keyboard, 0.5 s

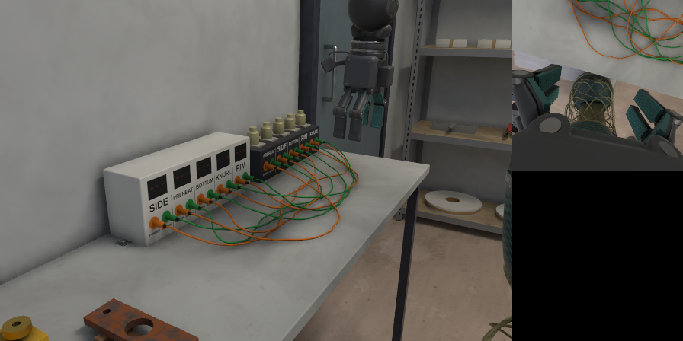R 199 202 835, -4 100 2, 54 0 84, 112. Camera 433, 0 32 95, 100 1 0

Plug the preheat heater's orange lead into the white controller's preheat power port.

esc
